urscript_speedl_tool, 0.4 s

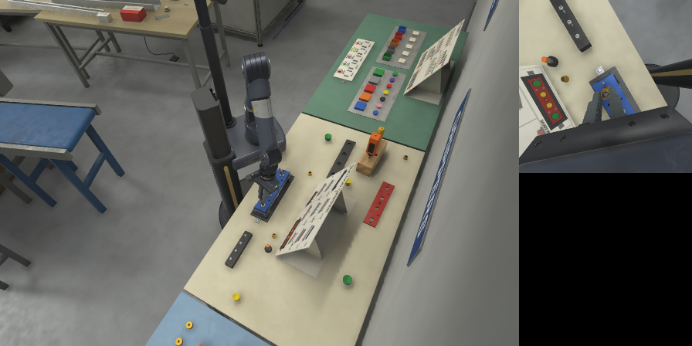R -95 1238 772, -22 95 -23, -72 0 70, 16. Base. Camera 1356, -7 81 59, 100 9 0

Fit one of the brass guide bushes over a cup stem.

speedl(in_tool([-0.009, 0.001, 0.022, 0.00, 0.00, 0.00]), a=5)
rq_move(255)
set_base([0.000, 0.000, 0.000])
